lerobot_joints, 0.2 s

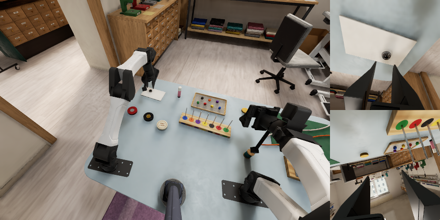R joints -13 -39 149 11 68 -7, 349 -305 122, 86 19 -48, -16 98 10, 75. L joints 6 57 37 68 89 0, 579 245 43, 30 -4 -95, 11 99 -1, 40. Camera -85 15 640, 62 12 -77, 19 -98 0
{"right_j1.pos": -13.0, "right_j2.pos": -38.5, "right_j3.pos": 149.2, "right_j4.pos": 10.7, "right_j5.pos": 67.8, "right_j6.pos": -6.6, "right_grip.pos": 100, "left_j1.pos": 5.8, "left_j2.pos": 57.1, "left_j3.pos": 37.4, "left_j4.pos": 68.0, "left_j5.pos": 89.2, "left_j6.pos": -0.2, "left_grip.pos": 53}

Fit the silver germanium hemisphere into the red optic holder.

{"right_j1.pos": -13.0, "right_j2.pos": -38.5, "right_j3.pos": 149.2, "right_j4.pos": 10.7, "right_j5.pos": 67.8, "right_j6.pos": -6.6, "right_grip.pos": 100, "left_j1.pos": 5.8, "left_j2.pos": 57.0, "left_j3.pos": 40.6, "left_j4.pos": 65.2, "left_j5.pos": 89.2, "left_j6.pos": -0.1, "left_grip.pos": 53}
